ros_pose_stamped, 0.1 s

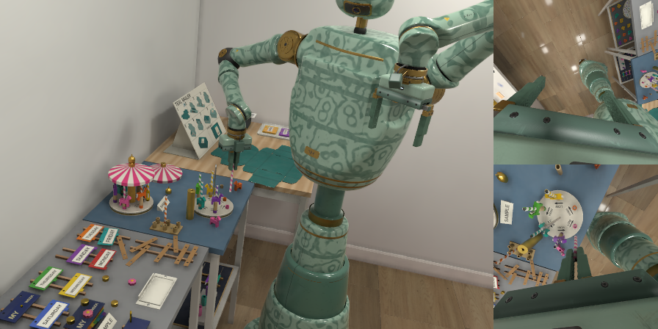R 199 -304 201, 0 0 -100, -96 29 0, 7. L 299 350 593, 0 0 -100, 0 -100 0, 110. Base. Camera 1250 880 948, -62 -66 -42, -76 65 11
right_pose: {position: {x: 0.1993, y: -0.3038, z: 0.2008}, orientation: {x: -0.596, y: 0.803, z: 0.001, w: 0.003}}
right_gripper: {position: 0.0072}
left_pose: {position: {x: 0.2992, y: 0.3504, z: 0.5927}, orientation: {x: -1.000, y: 0.000, z: 0.000, w: 0.000}}
left_gripper: {position: 0.1100}
base: {forward: 0.0000, left: 0.0000, turn_left: 0.000}

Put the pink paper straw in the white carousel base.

right_pose: {position: {x: 0.1986, y: -0.3033, z: 0.1606}, orientation: {x: -0.599, y: 0.801, z: 0.003, w: 0.000}}
right_gripper: {position: 0.0082}
left_pose: {position: {x: 0.2998, y: 0.3502, z: 0.5926}, orientation: {x: -1.000, y: 0.000, z: 0.000, w: 0.000}}
base: {forward: 0.0001, left: 0.0001, turn_left: 0.000}
